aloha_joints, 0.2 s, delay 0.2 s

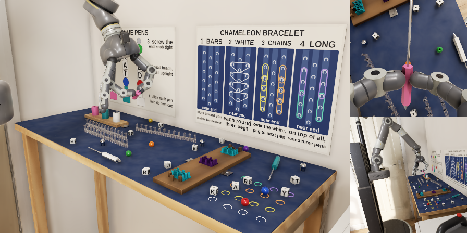R joints -3 21 1 122 -54 56 -129, 501 -96 162, -1 -47 -88, -85 47 -24, 4, tips 0 -16 158, 30 101 173, 0 11 160, -30 101 173. Torso joints 761. Base. Camera -156 -706 336, 78 57 -26, 59 -81 0
[-0.057, 0.363, 0.022, 2.124, -0.950, 0.977, -2.247, 0.03, 0.000, -0.016, 0.158, 0.030, 0.101, 0.173, 0.000, 0.011, 0.160, -0.030, 0.101, 0.173, 0.761, 0.000, 0.000, 0.000]

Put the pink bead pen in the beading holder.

[-0.372, 0.490, 0.017, 2.025, -1.407, 1.224, -2.341, 0.00, 0.000, -0.014, 0.156, 0.030, 0.101, 0.174, 0.000, 0.008, 0.158, -0.030, 0.101, 0.174, 0.761, 0.000, 0.000, 0.000]
